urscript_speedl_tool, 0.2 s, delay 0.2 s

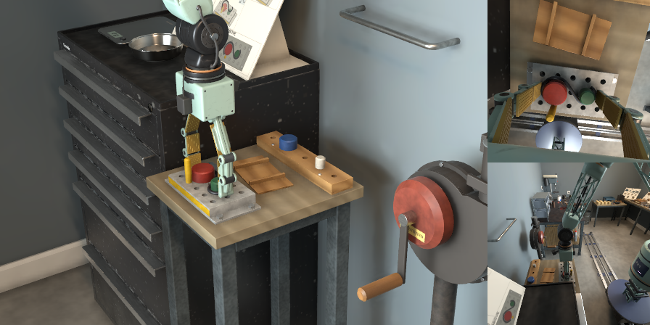R -104 847 1605, 0 100 -1, 52 0 -85, 133. Camera 858, -1 45 89, 100 3 0

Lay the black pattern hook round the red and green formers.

speedl(in_tool([0.001, 0.000, 0.000, 0.00, 0.00, 0.00]), a=5)
rq_move(38)
